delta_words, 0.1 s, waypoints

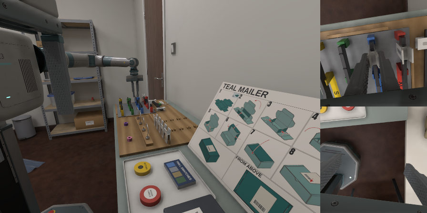R -166 75 188, 0 100 0, 6 0 -100, 128. L -205 267 1214, 0 100 0, 96 0 29, 19. Base. Camera 352, -1 29 96, 100 3 0

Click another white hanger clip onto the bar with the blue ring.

R near 1 tipaway 0 L left 1 down 7 tipaway 0 close 19 B500500500
